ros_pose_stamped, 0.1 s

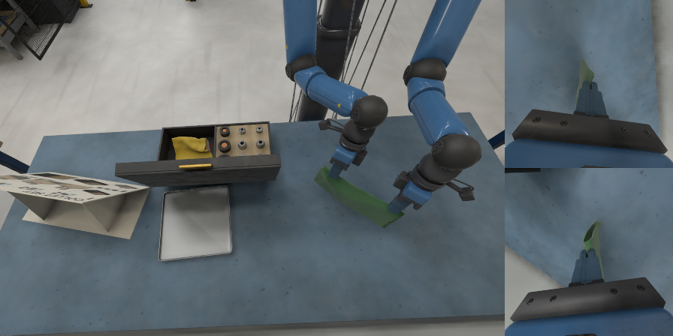R 513 -75 155, 23 -11 -97, -80 54 -25, 2. L 616 79 154, 22 -11 -97, 79 -56 25, 2. Base. Camera 824 -289 788, -46 -5 -89, -3 100 -4
right_pose: {position: {x: 0.5132, y: -0.0746, z: 0.1552}, orientation: {x: -0.466, y: 0.875, z: -0.104, w: 0.075}}
right_gripper: {position: 0.0024}
left_pose: {position: {x: 0.6165, y: 0.0786, z: 0.1542}, orientation: {x: 0.881, y: 0.456, z: 0.073, w: 0.102}}
left_gripper: {position: 0.0023}
base: {forward: 0.0000, left: 0.0000, turn_left: 0.000}

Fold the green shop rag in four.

right_pose: {position: {x: 0.4933, y: -0.0700, z: 0.1477}, orientation: {x: -0.419, y: 0.896, z: -0.125, w: 0.075}}
right_gripper: {position: 0.0045}
left_pose: {position: {x: 0.6114, y: 0.0763, z: 0.1457}, orientation: {x: 0.895, y: 0.420, z: 0.077, w: 0.128}}
left_gripper: {position: 0.0012}
base: {forward: 0.0000, left: 0.0001, turn_left: 0.000}
